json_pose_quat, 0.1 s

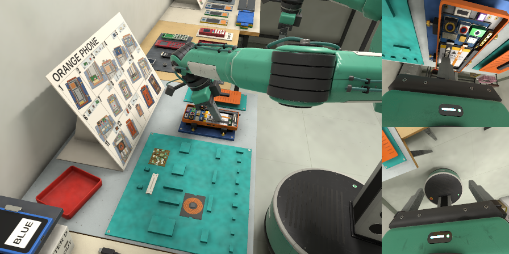R 439 -105 959, 0 0 -100, 0 -100 0, 110. L 563 265 847, -48 -8 -87, 16 -99 0, 0. Base. Camera 423 982 1406, 23 -73 -64, -94 -34 6
{"right": {"position": [0.439, -0.105, 0.959], "rotation": [0.001, 1.000, 0.000, -0.001], "gripper": 0.110}, "left": {"position": [0.563, 0.265, 0.847], "rotation": [0.022, 0.964, 0.076, -0.253], "gripper": 0.000}, "base": [0.000, 0.000, 0.000]}

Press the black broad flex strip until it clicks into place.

{"right": {"position": [0.440, -0.105, 0.959]}, "left": {"position": [0.561, 0.266, 0.854], "rotation": [0.020, 0.965, 0.067, -0.254]}}
